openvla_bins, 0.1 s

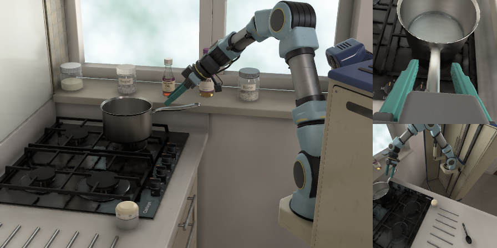R -57 -84 1851, -70 59 39, 17 -40 90, 48. Camera 854, 0 -92 -40

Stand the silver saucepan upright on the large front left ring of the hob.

122 132 131 132 123 141 153
